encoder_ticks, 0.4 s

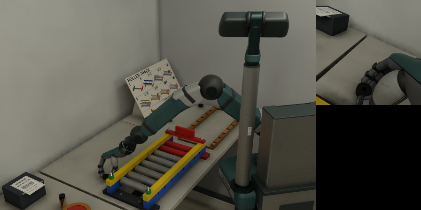R joints -75 42 91 4 34, 209 669 29, -28 26 -92, 67 74 0, 23, tips 15 29 124, 24 68 126, 6 67 125. Torso joints 499. Base. Camera -1142 654 955, 90 -14 -41, -17 -99 -2
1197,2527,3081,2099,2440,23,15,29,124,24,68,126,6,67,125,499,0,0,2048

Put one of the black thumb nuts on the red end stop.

1244,2410,3176,2120,2444,8,16,40,121,23,61,124,6,63,123,499,0,0,2048
